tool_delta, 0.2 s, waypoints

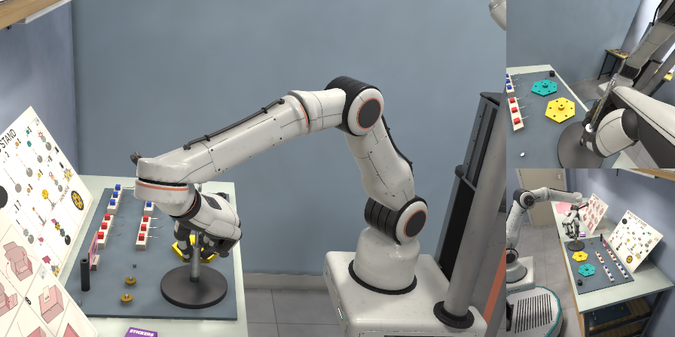R -65 614 966, -18 94 28, 80 -2 59, 13, tips 21 49 177, 34 82 178, 8 84 177, -14 61 80, -31 59 73. Base. Camera 721, 4 40 92, 100 -9 0

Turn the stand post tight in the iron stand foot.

R500501500502500495501t500499500i500502500m500502500r500500500l501500501 B500500500
